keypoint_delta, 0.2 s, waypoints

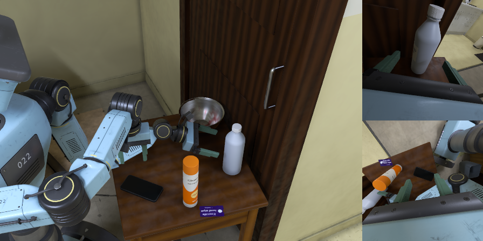R -152 850 767, 0 100 0, -98 0 -17, 58. L 120 1013 989, 94 33 -2, -2 0 -100, 110. Camera 1818, 0 67 74, 100 1 0

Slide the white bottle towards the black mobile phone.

R500500500 L530513496
